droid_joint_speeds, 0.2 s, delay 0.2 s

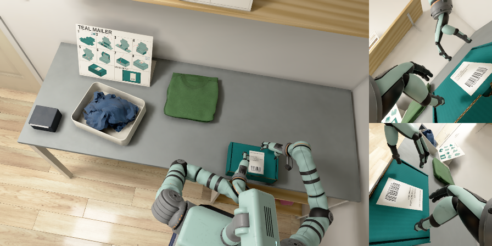R joints 52 37 -28 94 101 -95 3, 525 -110 129, 0 0 -100, 33 95 0, 66, tips 13 1 106, 17 80 106, 3 79 106. L joints 50 17 -70 120 25 -141 129, 435 -2 129, 58 8 -81, -81 -6 -58, 54, tips 12 -6 105, 18 -74 106, 3 -72 105. Torso joints 242. Base. Camera -116 164 1496, 42 11 -90, 36 -93 5

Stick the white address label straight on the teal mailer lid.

[-0.41, 0.38, 0.20, 0.62, -0.34, 0.14, 0.72, 0.02, 0.000, 0.000, 0.000, 0.000, 0.000, 0.000, 0.000, 0.000, 0.000, 0.07, 0.97, 0.25, 0.54, 0.56, 0.77, -0.37, 0.02, 0.000, 0.000, 0.000, 0.004, -0.007, 0.000, 0.000, 0.000, 0.000, 0.001, 0.000, 0.000, 0.00]
